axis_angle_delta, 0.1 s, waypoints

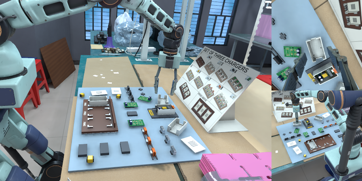R 669 146 80, -1 0 -100, 95 -32 -1, 64. Base. Camera 290 -722 489, 24 88 -41, 97 -23 8

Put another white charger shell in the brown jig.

position: 0.1 0.0 0.1; rotation: -0.10 -0.85 -0.52 0.5
base: 0.0 0.0 0.0
